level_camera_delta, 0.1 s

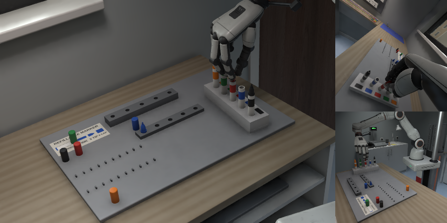R 122 708 1213, -6 100 -2, -92 -6 -39, 4, tips 21 52 177, 33 77 179, 9 79 178, -14 57 90, -31 56 81. Base. Camera 858, -5 56 82, 100 9 0

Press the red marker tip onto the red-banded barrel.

R500502500500500500496t500503500i500498499m500499499r500500500l501500500 B500500500
